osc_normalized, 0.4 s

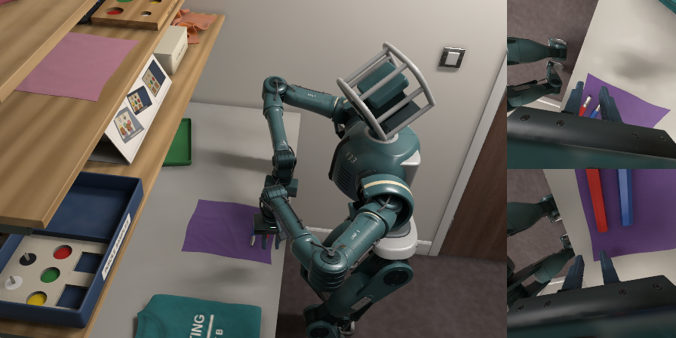R 317 -25 909, 0 1 -100, 99 -14 0, 28. L 353 203 967, 0 -1 -100, 100 7 0, 28. Base. Camera 425 1248 2166, -1 -76 -65, -100 -2 3

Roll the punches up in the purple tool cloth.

[0.000, 0.000, 0.000, 0.000, 0.000, 0.000, 0.49, -0.031, -0.159, -0.253, 0.007, -0.008, -0.277, 0.49, 0.000, 0.000, 0.000]
